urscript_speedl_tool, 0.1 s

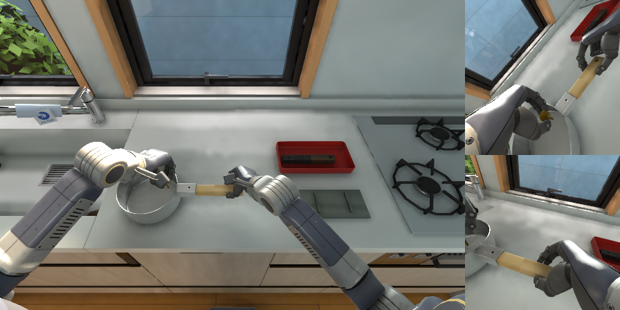R -9 609 368, -48 88 2, 3 -1 100, 23, tips 15 29 124, 24 66 125, 6 66 125, -10 43 56, -22 42 51. L -192 548 363, 0 100 0, -34 0 -94, 16, tips 15 -31 124, 24 -62 125, 6 -63 126, -10 -43 56, -22 -42 50. Base. Camera 671, 0 77 64, 100 0 0

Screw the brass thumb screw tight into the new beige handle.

speedl(in_tool([0.000, 0.000, 0.000, 0.00, 0.00, 0.00]), a=5) # right
rq_move(235) # right
set_thumb([0.000, 0.000, 0.000]) # right
set_index([0.000, 0.000, 0.000]) # right
set_middle([0.000, 0.000, 0.000]) # right
set_ring([0.000, 0.000, 0.000]) # right
set_little([0.000, 0.000, 0.000]) # right
speedl(in_tool([0.076, -0.066, -0.019, 0.00, -0.01, 1.33]), a=5) # left
rq_move(251) # left
set_thumb([0.010, -0.020, -0.010]) # left
set_index([0.000, 0.010, -0.010]) # left
set_middle([0.000, 0.010, -0.011]) # left
set_ring([0.000, 0.000, 0.000]) # left
set_little([0.000, 0.000, 0.000]) # left
set_base([0.000, 0.000, 0.00])
